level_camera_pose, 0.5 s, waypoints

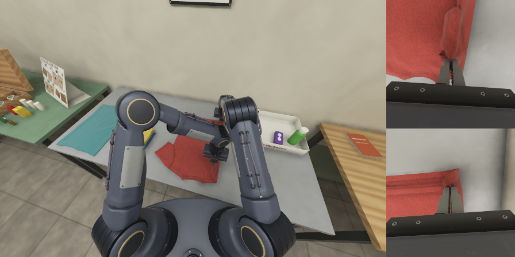R 196 654 619, 8 96 28, 97 0 -25, 2. L 104 628 299, 0 100 0, 97 0 -25, 4. Base. Head 0 50. Camera 709, 0 77 64, 100 0 0
R549664405508596528597500475002 L526657325500600500597500475004 B500500500 E500500

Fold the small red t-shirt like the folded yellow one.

R543666406507596528597500475001 L516661327500600500597500475000 E500499
